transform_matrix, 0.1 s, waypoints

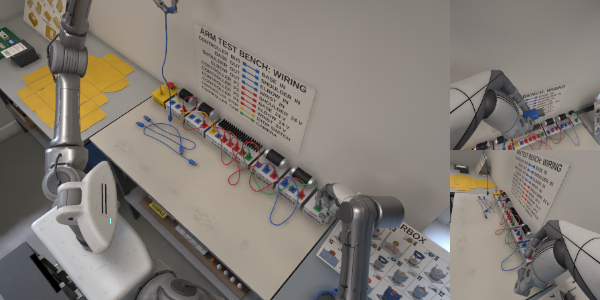R 562 -330 1121, -25 23 -94, 68 74 0, 10, tips 17 32 122, 18 70 124, 6 47 80, -11 43 71. L 591 296 1502, -7 -58 -81, -100 5 4, 3, tips 16 -37 134, 17 -64 135, 7 -49 68, -11 -47 60. Base. Camera 11 -465 2058, 45 42 -79, 68 -73 0
right matrix: -0.694 0.676 -0.249 0.562 0.635 0.737 0.230 -0.330 0.339 0.002 -0.941 1.121; gripper: 0.010; thumb: 0.017 0.032 0.122; index: 0.018 0.070 0.124; middle: 0.006 0.047 0.080; ring: -0.011 0.043 0.071
left matrix: -0.020 -0.998 -0.066 0.591 -0.809 0.055 -0.585 0.296 0.587 0.042 -0.808 1.502; gripper: 0.003; thumb: 0.016 -0.037 0.134; index: 0.017 -0.064 0.135; middle: 0.007 -0.049 0.068; ring: -0.011 -0.047 0.060
base: 0.000 0.000 0.000

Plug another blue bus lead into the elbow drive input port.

right matrix: -0.694 0.675 -0.248 0.562 0.635 0.738 0.231 -0.331 0.339 0.003 -0.941 1.121; thumb: 0.017 0.031 0.122; middle: 0.006 0.047 0.081
left matrix: -0.018 -0.998 -0.066 0.591 -0.810 0.054 -0.584 0.296 0.586 0.043 -0.809 1.503; gripper: 0.000; thumb: 0.017 -0.053 0.128; index: 0.019 -0.049 0.129; middle: 0.007 -0.048 0.068
base: 0.000 -0.083 -0.001
